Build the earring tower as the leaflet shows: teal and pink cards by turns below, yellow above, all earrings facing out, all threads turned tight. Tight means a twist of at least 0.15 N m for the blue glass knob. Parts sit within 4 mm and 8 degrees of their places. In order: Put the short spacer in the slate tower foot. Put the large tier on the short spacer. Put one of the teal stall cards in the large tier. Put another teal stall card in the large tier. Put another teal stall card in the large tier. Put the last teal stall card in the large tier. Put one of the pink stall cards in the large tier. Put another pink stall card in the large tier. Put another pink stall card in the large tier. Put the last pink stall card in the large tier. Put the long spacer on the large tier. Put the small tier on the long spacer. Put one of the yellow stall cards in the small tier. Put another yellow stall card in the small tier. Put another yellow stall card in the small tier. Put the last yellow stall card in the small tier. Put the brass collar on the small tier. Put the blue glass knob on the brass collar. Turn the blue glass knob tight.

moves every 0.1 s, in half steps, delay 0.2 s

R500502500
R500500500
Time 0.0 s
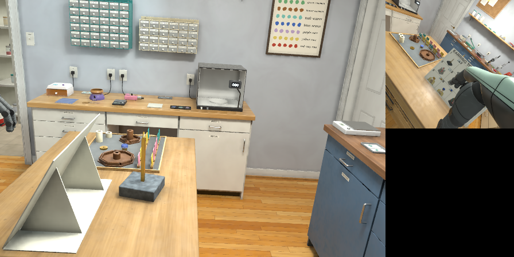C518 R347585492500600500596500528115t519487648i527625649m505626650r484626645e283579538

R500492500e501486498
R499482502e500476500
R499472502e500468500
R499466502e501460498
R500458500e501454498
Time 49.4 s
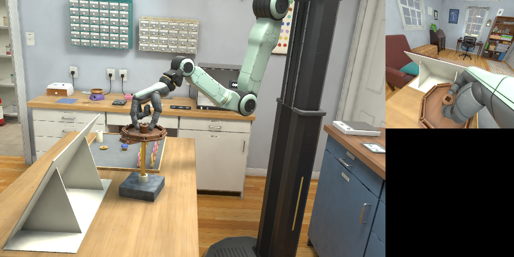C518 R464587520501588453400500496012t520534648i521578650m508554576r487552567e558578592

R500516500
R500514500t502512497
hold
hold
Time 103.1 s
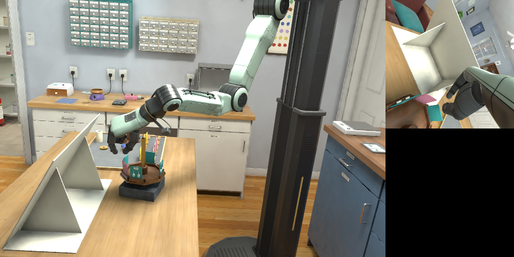C518 R444609516479590539405491470005t520539649i521573650m508553587r486549580e542568568

R543524621502520501500
R549526616501516506500
R553526614503512509500
R555528615504512508500
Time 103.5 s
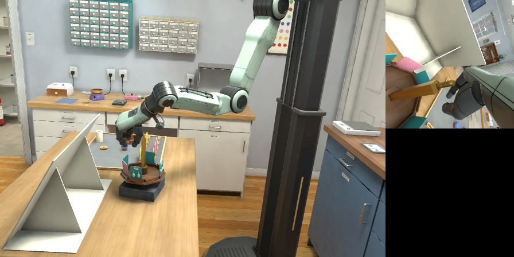C518 R449613546496590543400498494004t520539649i521573650m508553589r486549580e548573580

R554530609504512508500
R549530602505510511500
R537534581504508508500
R523538555505508503500
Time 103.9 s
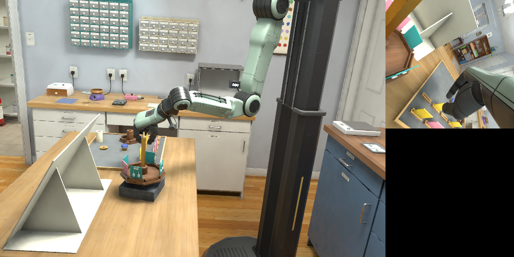C518 R460619571494589545400492504004t520539649i521573650m508553589r486549580e565580595

R511538527503504502500
R503532507
R502518501
hold
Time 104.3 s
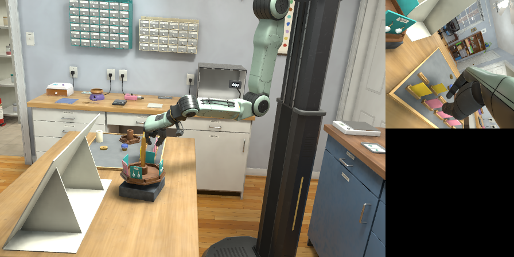C518 R466627584493588547401488508004t520539649i521573650m508553589r486549580e575581602

hold
R500500500
hold
hold
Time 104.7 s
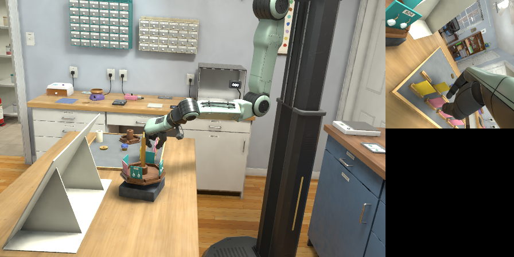C518 R466629584493588547401487508004t520539649i521573650m508553589r486549580e575581602

hold
R500512500
R497522501502500501500
R497524501
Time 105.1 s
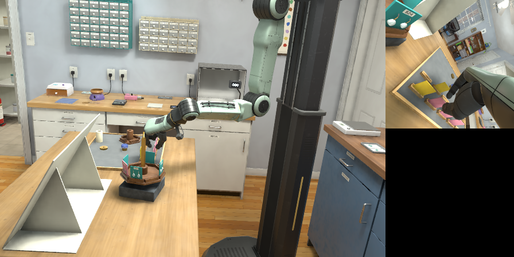C518 R466629584493588547401487508004t520539649i521573650m508553589r486549580e575581602

R500520500t500503500i500498500
R500510500t500507500i500495500
Ri501494500
Rt500506500i501494500
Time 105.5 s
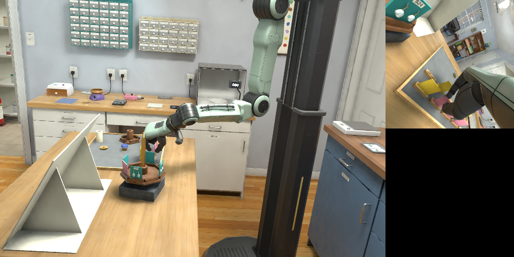C518 R466634584492587548401487508004t520540649i521573650m508553589r486549580e575581602

Rt500506499i501494500
Rt500503499i500495500
R500498500t500505498i500496498r500500499
R500480500t501508497i501493497m500500496r500500497
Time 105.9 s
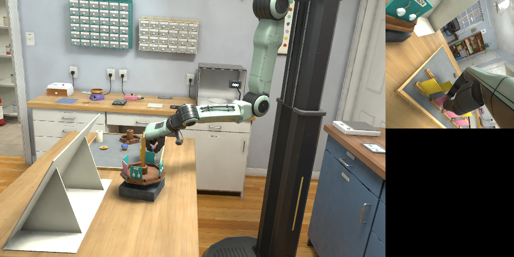C518 R466634584492587548401487508000t520547649i522566651m508553589r486549580e575581602

R503460495500496500500t501511496i502492496r500500496
R516446480501480498500m500500496
R532438461503460499500i502490496m500500496r500500497
R540434435506438502500m500500496r500500497
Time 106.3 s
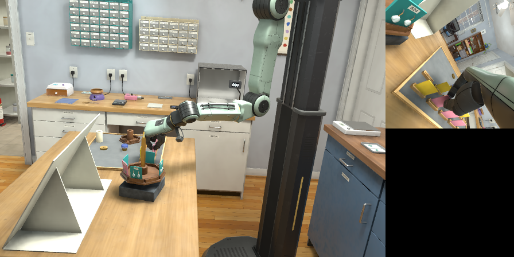C518 R466630584492587548401487507000t520549648i522565650m508553586r486549577e576581602

R543434413508424503500m500500496r500500497
R538440402505424503500i501490497m500500496r500501497
R528448398502426504500
R519456401501428506500m500500497r500501497
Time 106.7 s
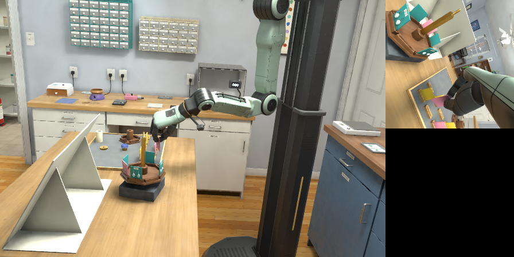C518 R472617573474586545405487471000t520549648i523565650m508553582r486549574e586580609

R513462407498434506500
R511466410498438503500m500501498r500501497
R506470414498438503500
R500474415496440502500
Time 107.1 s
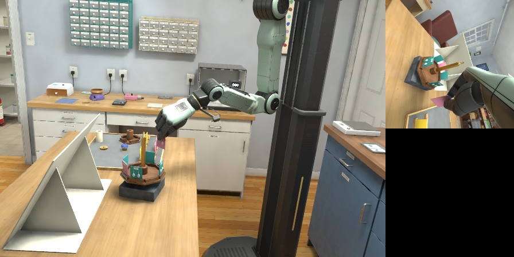C518 R478605548448582523440485421000t520549648i522565650m508553577r486550570e588580612

R496478417494442501500
R491482421496440499500
R489486424496440499500
R487498428496438499500
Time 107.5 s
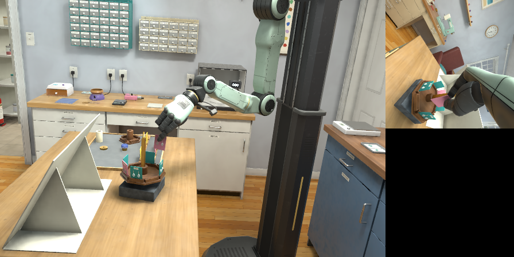C518 R478599528441581497482483403000t520549648i522565650m508554576r486551568e581581606

R482516434498434499500
R480534448499440497500
R484554470499458497500
R489562488499474497500
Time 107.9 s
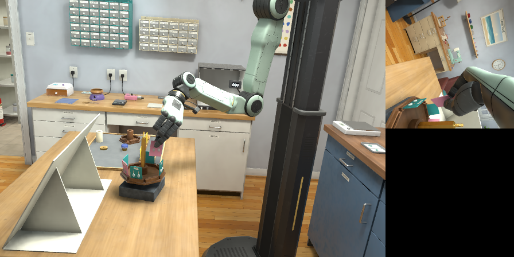C518 R476598512447580473522483404000t520549648i522565650m508554576r486551568e564580596

R497550498499488497500
R499532502
R501516503
R500504500
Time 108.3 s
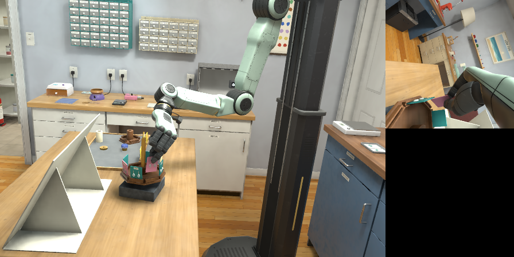C518 R474611506458581459549482415000t520549648i522565650m508554576r486551568e555578592

hold
hold
hold
R501502503497500501500
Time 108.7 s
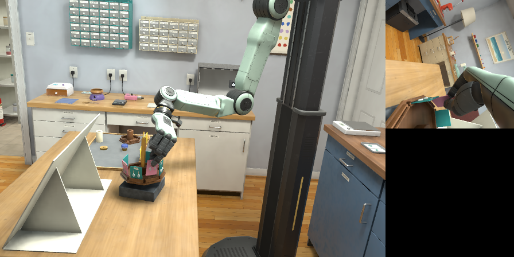C518 R474613506458581459549482414000t520549648i522565650m508554576r486551568e555578592

R501506506493500503500
R502508504
R502508501497500501500
R500510500
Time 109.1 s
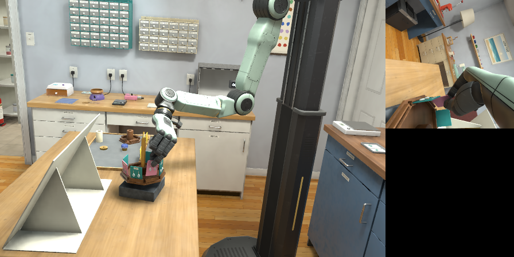C518 R474614506458580457549480415000t520549648i522565650m508554576r486551568e556578593

R500510500
R500508500
R502504501
R503502502501500498500
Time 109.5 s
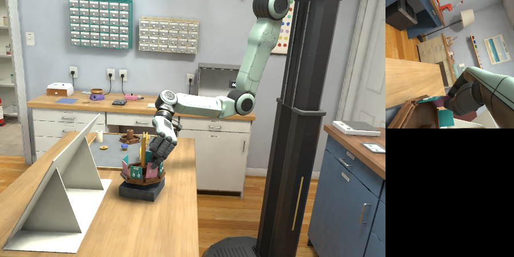C518 R474616506458579456549479415000t520549648i522565650m508554576r486551568e556578593

R502500501502500497500
R497500498505500493500
R495500497507500490500
R493502495508500488500
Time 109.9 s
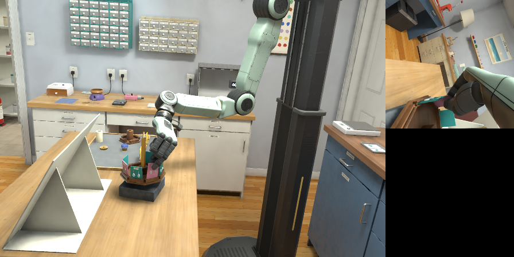C518 R474616507459581457548479415000t520549648i522565650m508554576r486551568e556578593

R493504495508500488500
R493506495
R495506497501500498500
R498504499
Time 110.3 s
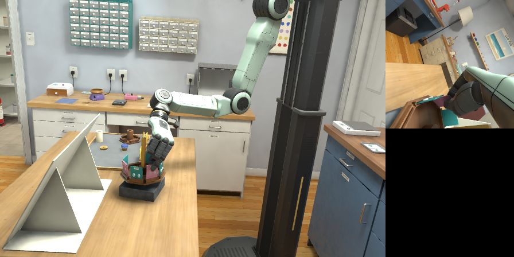C518 R473617506466586462547480414000t520549648i522565650m508554576r486551568e551577590

R500504500
hold
hold
hold
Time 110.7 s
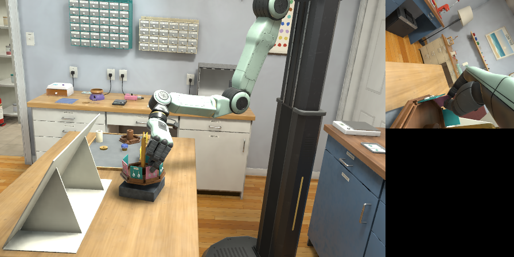C518 R473618506466586462547480414000t520549648i522565650m508554576r486551568e550576590

Rt501504499i501495498
Rt499500500i500499500
Rt500499500i500501500
hold
Rt501499500i500501500
Ri500501500
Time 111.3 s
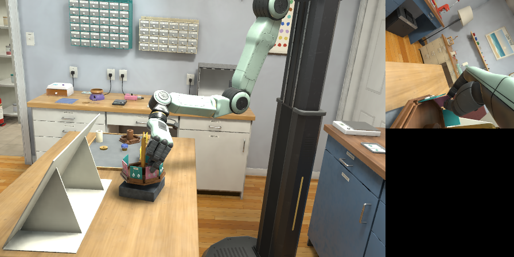C518 R473618506466586462547480414000t519547649i522566651m508554576r486551568e550576590

Rt500495500i499505500m500500501r500500501
Rt500494500i499506500m500501504r500498506
Rt500494500m500498508r500499506
Rm500499505r500499507
Rm500497506r500499506
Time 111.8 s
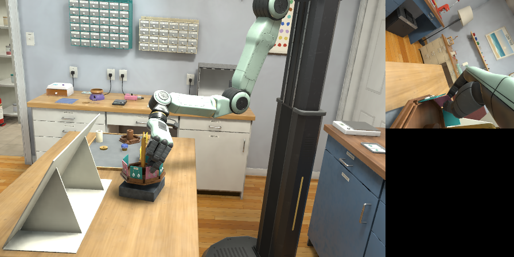C518 R473618506466586462547480414000t520543648i521570650m508554578r486550570e550576590

Rm500499505r500499505
R502488501
R502470501m500501502
R506462519502510497500t500499500m499501502
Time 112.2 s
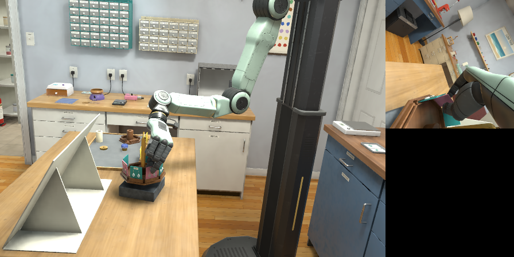C518 R473618506466586462547480414003t520540648i521573650m508551586r486548578e550576590

R514466546506528492500
R523480576507544486500
R521492604507560478500
R513500623508570471500
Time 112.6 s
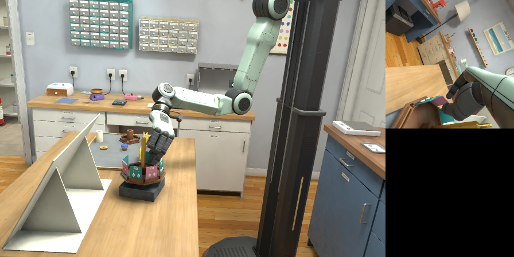C518 R474611511465588467537481409004t520539648i521573650m508552589r486548579e555578593

R504508629506574470500
R494514629503574468500
R487516632498574467500
R482516633494574467500
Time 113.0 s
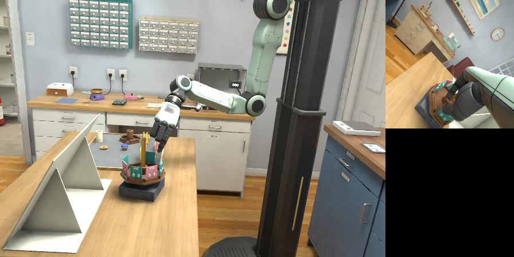C518 R478611537472595488485483403004t520539648i521573650m507552589r486548579e572581602

R478518635489576466500
R478518635484574470500
R476518634482570473500
R474520630478568475500
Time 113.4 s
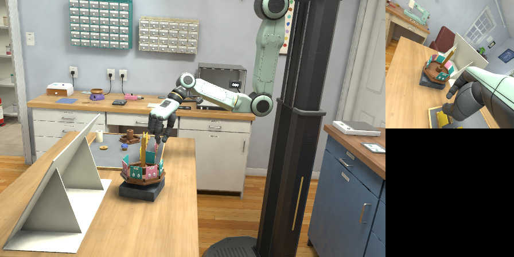C518 R475615567493599491431489428004t520539648i521573650m507552589r486548579e580581604

R473520627476566479500
R476522624475564483500
R481524613476558489500
R485528599478552493500
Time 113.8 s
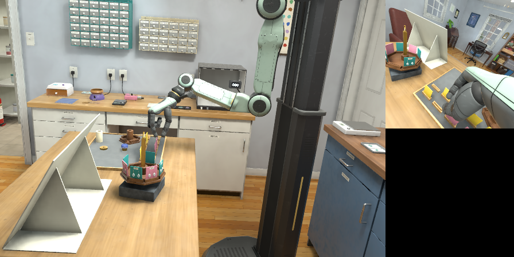C518 R470618595503596472403496474004t520539648i521573650m507552589r486548579e579581603

R490532578483540496500
R494534554489528498500
R497536525496514499500
R498530506
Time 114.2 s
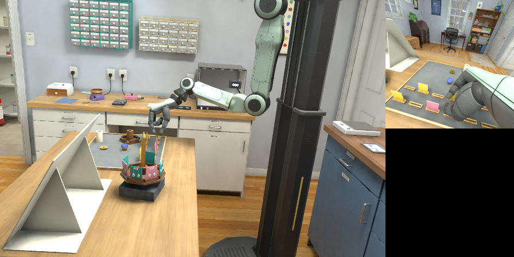C518 R467624616495589455401501513004t520539648i521573650m507552589r486548579e577581604

R500516500
hold
hold
hold
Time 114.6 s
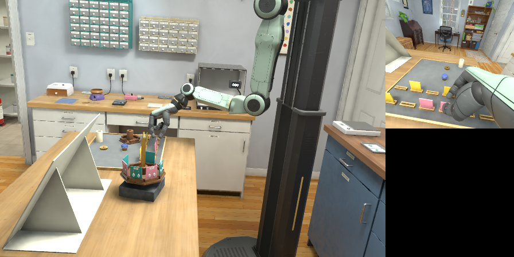C518 R466630619493588453402502519004t520539648i521573650m507552589r486548579e577581604

hold
R499512502
R499522502501500503500
R500522500
R500520500t500501500i500497500
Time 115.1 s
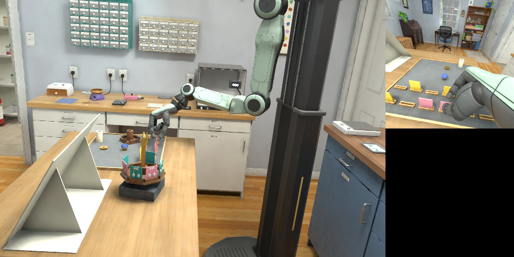C518 R466631619493588454402502519004t520539648i521573650m507552589r486548579e577581604

Rt500505500i501494500
R500502500i501494500
Rt500504500i501494500
Rt500504500i501494500
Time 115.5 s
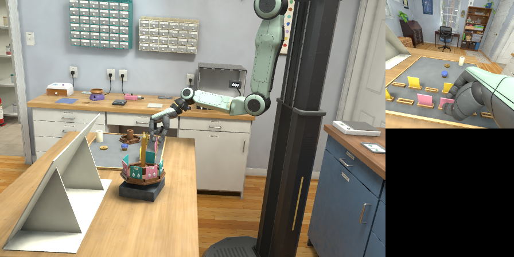C518 R466635619492588454402501518002t520540649i521570651m507552589r486548579e577581604

Rt499504500
R500498500t500504500
R500480500t500502499i500496499
R498460496500504500500t501505498i501492497m501500498r500500498
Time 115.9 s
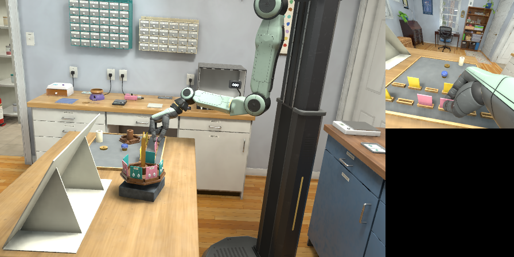C518 R466635619492588454402501519000t520545649i523564651m507552589r486548579e577581604

R485446475501516503500t501508497i502488496m501500496r500500496
R474442453499528504500t501510497
R479456439498530503500m500500496r500500496
R485474434498528503500m500500496r500500497
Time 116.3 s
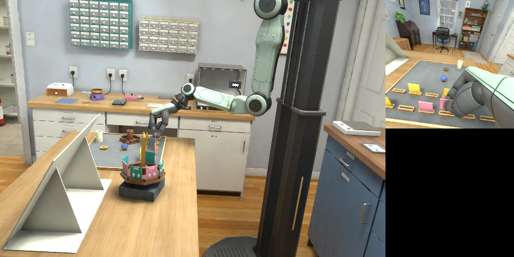C518 R464627617488588455403500524000t520546648i523562650m508552587r486548577e579581603

R486484432498528503500m500500496r500501497
R489486432498526503500m500500496r500501497
R494486428498524503500
R496488425495524504500m500500496r500501497
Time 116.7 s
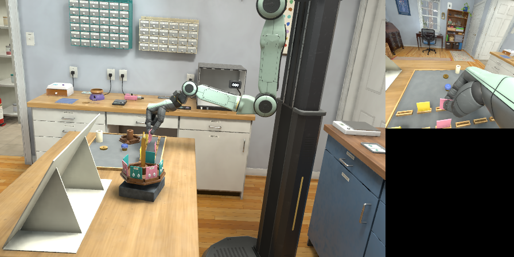C518 R460620603477588458411498546000t520546648i523562650m508552582r486549573e586581602

R496490425495522504500
R497490423496522502500
R497490423494522501500i501491497m500501498r500501498
R498490421494522501500
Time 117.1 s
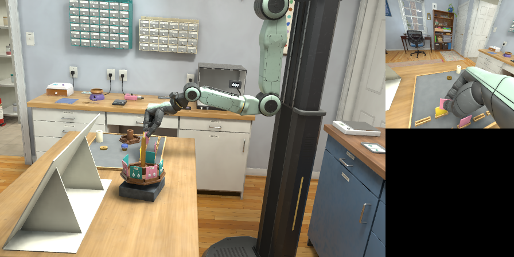C518 R458617587467586461421497561000t520546648i523562650m508553577r486550569e588580605

R499488417496522502500
R501488413496522502500
R501488411494524501500
R499488402494526501500
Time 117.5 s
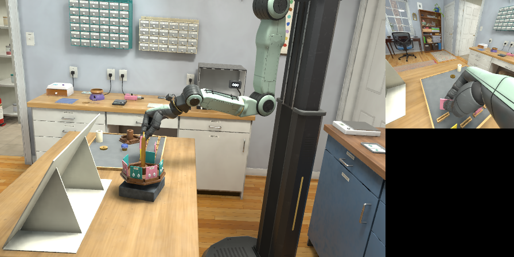C518 R458614569459584466433498574000t520546648i523562650m508554576r486551567e581581605

R497486391497528501500
R496488396497526501500
R497494413497522501500
R495506443498516499500t502510497r500501500
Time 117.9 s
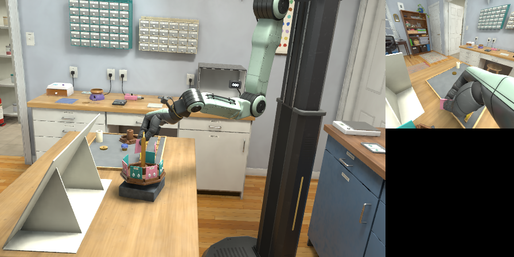C518 R457611547450582473450498587000t520546648i523562650m508554576r486551567e567580594

R496518473498508499500
R500518493
R500508500
hold
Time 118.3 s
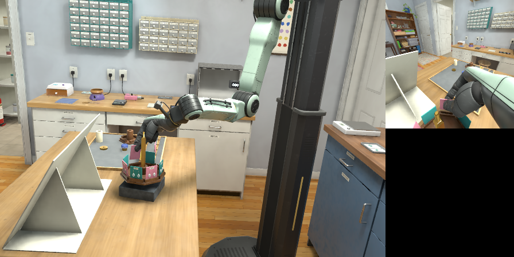C518 R456612534446582479462499592000t520546648i523562650m508554576r486552567e559577582

hold
hold
hold
R501500503498502499500
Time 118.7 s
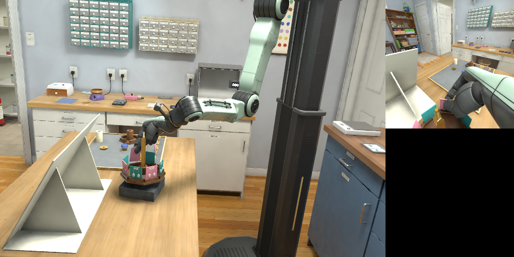C518 R456613534447582478462500592000t520546648i523562650m508554576r486552567e559577582

R502500504497506498500
R503500502497508498500
R502504501498506499500
R500508500
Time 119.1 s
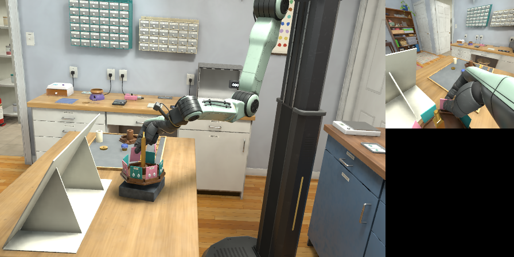C518 R456613534447582478464501593000t520546648i523562650m508554576r486552567e559577582

R500510500
R502510501
R502508501
R502504501
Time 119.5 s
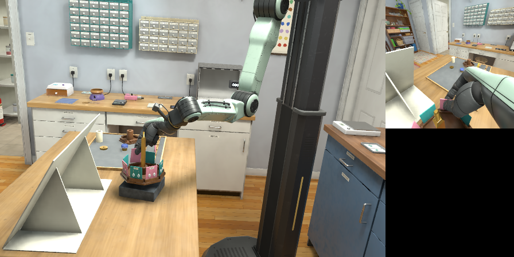C518 R457615534447582479466502594000t520546648i523562650m508554576r486552567e558577582

R502502501501500498500
R502500501501500496500
R498500499503500492500
R495500497507500490500
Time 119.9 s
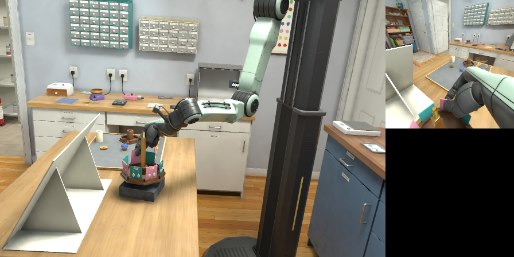C518 R457616534447582479466502594000t520546648i523562650m508554576r486552567e559577582

R493502495508500488500
R493504495508500488500
R495506497
R497508498
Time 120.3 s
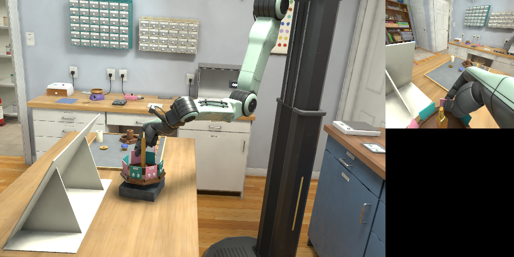C518 R457616534452586482466501594000t520546648i523562650m508554576r486552567e555575579

R499506502
hold
hold
hold
